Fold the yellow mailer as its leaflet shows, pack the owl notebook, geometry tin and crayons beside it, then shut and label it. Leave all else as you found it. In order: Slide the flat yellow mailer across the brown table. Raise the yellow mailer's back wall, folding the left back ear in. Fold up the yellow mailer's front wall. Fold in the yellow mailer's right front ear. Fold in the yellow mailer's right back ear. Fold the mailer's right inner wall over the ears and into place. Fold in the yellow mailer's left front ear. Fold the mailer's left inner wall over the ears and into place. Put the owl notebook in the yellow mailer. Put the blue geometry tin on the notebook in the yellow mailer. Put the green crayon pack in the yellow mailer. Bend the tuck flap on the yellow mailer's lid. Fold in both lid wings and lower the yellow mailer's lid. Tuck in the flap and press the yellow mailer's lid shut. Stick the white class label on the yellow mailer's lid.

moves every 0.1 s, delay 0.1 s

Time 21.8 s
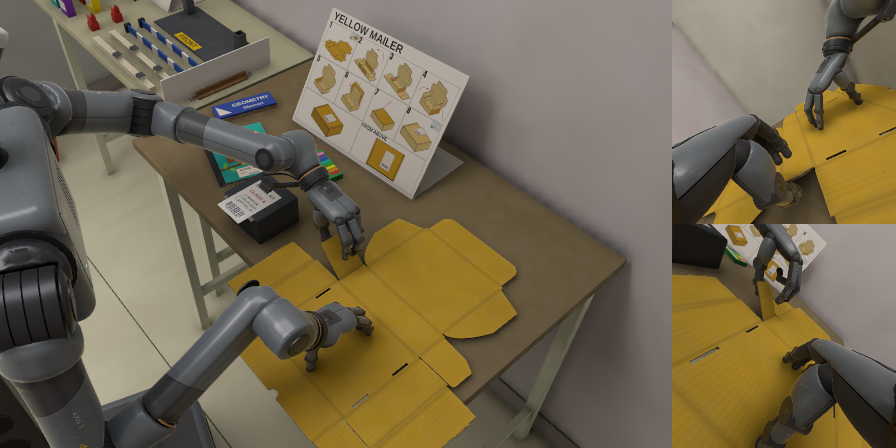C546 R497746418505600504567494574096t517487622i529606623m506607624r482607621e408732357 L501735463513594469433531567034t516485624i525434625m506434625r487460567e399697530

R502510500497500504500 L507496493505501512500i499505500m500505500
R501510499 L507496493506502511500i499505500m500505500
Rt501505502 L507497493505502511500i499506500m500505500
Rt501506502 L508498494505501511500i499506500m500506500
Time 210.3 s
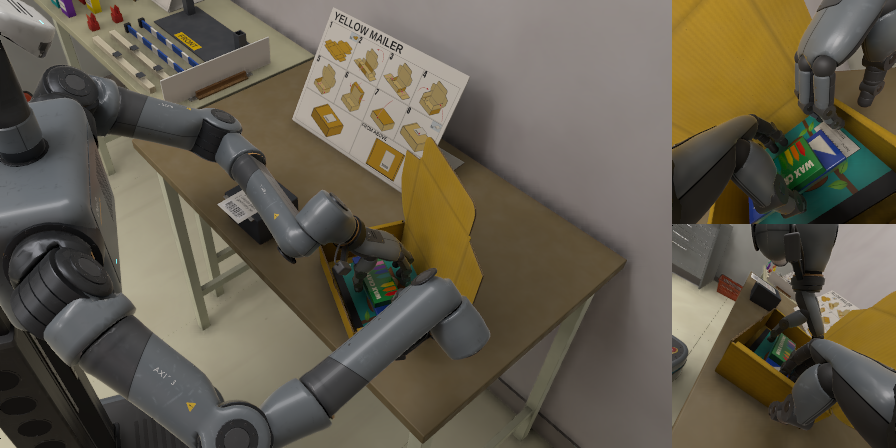C546 R530736419495598517473482595031t517523624i526571624m506570624r485571621e465694347 L520738446500600500404500473072t517497624i528409625m506409625r483409621e438698510

R501501498 L501514499e500501498
R501501498 L500515499
R501501498500499500500 L500513500
R500501499 L499508503
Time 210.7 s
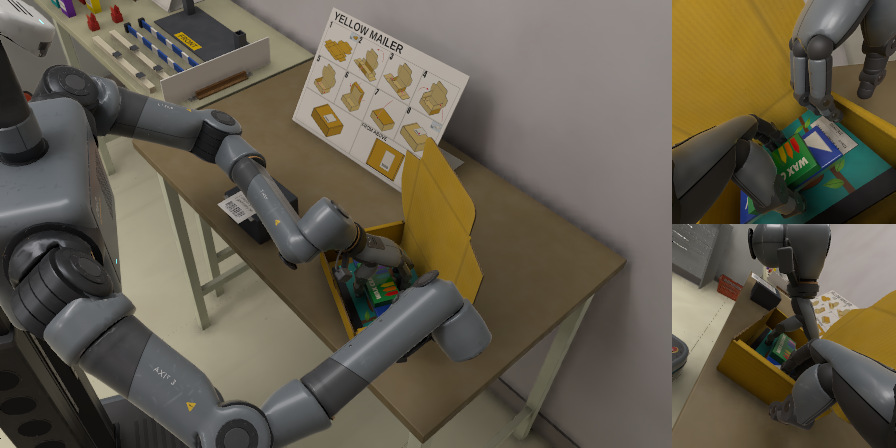C546 R530736418495598517473482595031t517523624i526571624m506570624r485571621e465694347 L520744445500600500404500473072t517497624i528409625m506409625r483409621e438699509

L497505506
L498505508
L498505509
L497505510
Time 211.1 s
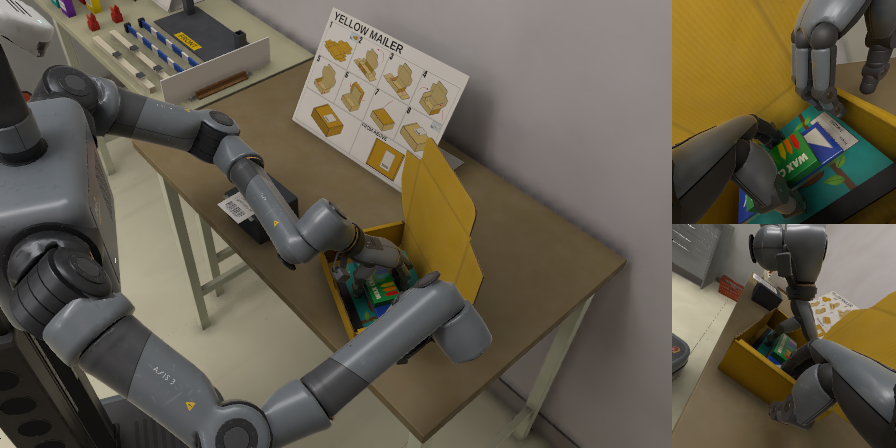C546 R530736418495598517472482594031t517523624i526571624m506571625r485571621e465694347 L520744446501600499404500473072t518498624i528409625m506409624r483409621e437699511

L497505510
hold
Lt498499500m500499501
hold
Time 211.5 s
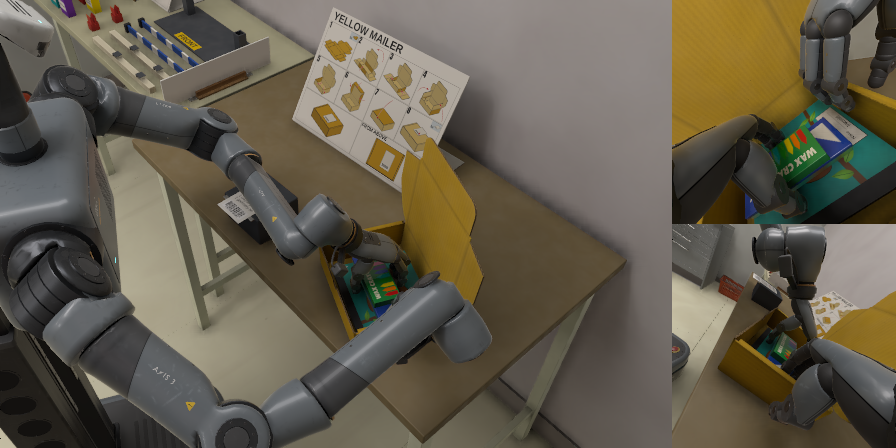C546 R530736418495598517472482594031t517523624i526571624m506571625r485571621e465694347 L519744449501600499404500473072t517498624i528409625m506409624r483409621e436700513

Rr500500499
hold
L500508501
L500511501t499498500
R501500499r500500501 L499511503
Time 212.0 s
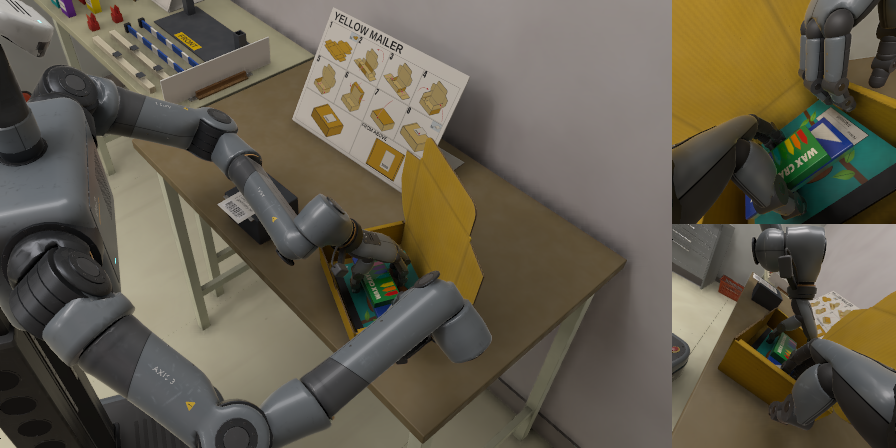C546 R530736418495598517472482594031t517523624i526571624m506571625r485571620e465694347 L519744449501600500404501473073t516498623i528409625m506409624r483409621e436700513

R502501497 L499511505
R503501496 L498511507
R503501496 L498511509501499501500m500500501
Ri500498500r500498499 L498511508
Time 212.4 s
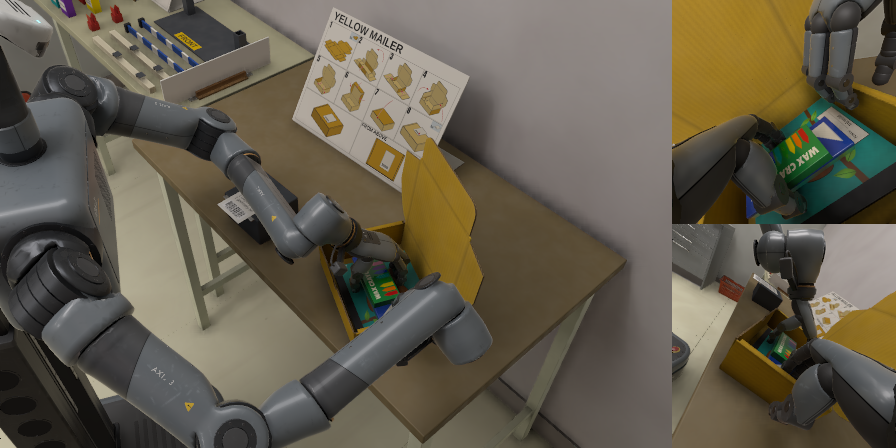C546 R530736417495598517472482594033t517523624i526573625m506573625r485573622e465694347 L519744450501600499404501473073t518498623i528409625m506409624r483409621e435700514

Rr500497499 Lt498497501
Ri500497500m500497499r500496499
Ri500496500m500496499
Rr500496499 Lt498497500
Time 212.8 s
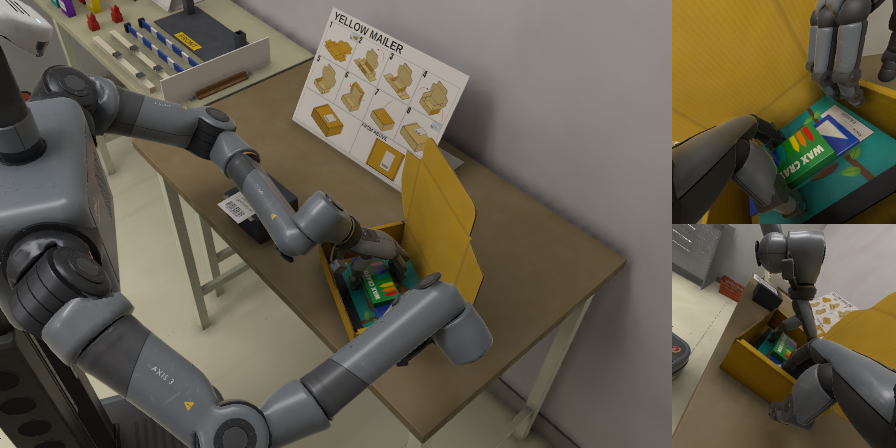C546 R530736417495598517472482594033t517523624i526573625m506573625r485573621e465694347 L519744451501600499404501472072t517498624i528409625m506409625r483409621e435700514

Rt500502500i500497499m500498499r500498499 L499510502t499497500i500501500m500501500r500505500
R502499501t500504499i500496499m500498499 L500505501t500493500i500504500m500502500
R501495504t501508498i499494498m500497499 L500496500t501489500i500506500m500504500
R501484503t501512497i499492498m500496499 L500480500r500503500e504491504
